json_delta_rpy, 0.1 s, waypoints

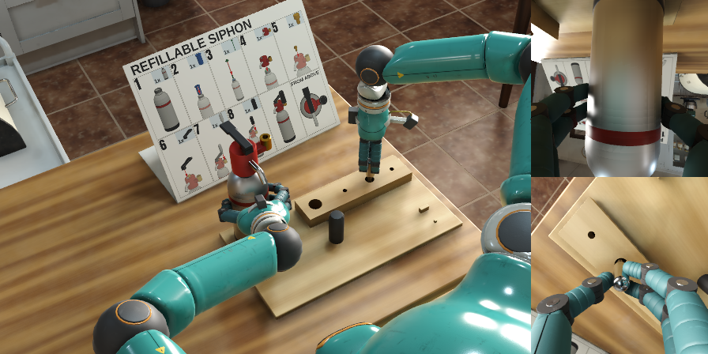R 442 -477 921, -1 0 -100, -50 87 0, 8, tips 0 -14 145, 12 12 147, -12 10 146. L 537 -232 959, 74 -51 -44, 56 83 -1, 64, tips 0 46 145, 12 -36 146, -12 -36 146. Base. Camera -118 390 1916, 50 -50 -71, -75 -66 -6

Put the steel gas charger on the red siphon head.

{"right": {"position": {"x": 0.3, "y": 0.3, "z": 19.1}, "rotation": {"roll": 0.0, "pitch": -0.1, "yaw": 0.0}, "grip": 0.00, "thumb": {"thumb_x": 0.0, "thumb_y": 8.4, "thumb_z": -3.4}, "index": {"index_x": 0.0, "index_y": -7.2, "index_z": -2.8}, "middle": {"middle_x": 0.0, "middle_y": -5.2, "middle_z": -2.2}}, "left": {"position": {"x": -0.6, "y": 0.5, "z": 0.9}, "rotation": {"roll": -0.3, "pitch": -0.2, "yaw": -0.4}, "grip": 0.39, "thumb": {"thumb_x": 0.0, "thumb_y": -38.3, "thumb_z": -9.7}, "index": {"index_x": 0.0, "index_y": 29.9, "index_z": -8.5}, "middle": {"middle_x": 0.0, "middle_y": 29.7, "middle_z": -7.7}}, "base": {"forward": -0.7, "left": 0.2, "turn_left": 0.0}}
